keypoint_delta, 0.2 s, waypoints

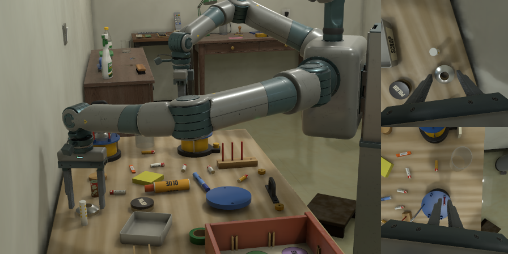R -44 542 1947, 0 100 0, 8 0 100, 17. L -314 662 1424, 0 100 0, -100 0 8, 78. Base. Camera 688, -1 30 96, 100 3 0

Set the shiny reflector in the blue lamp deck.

R500500500 L500511500500501500500501500 B500500500
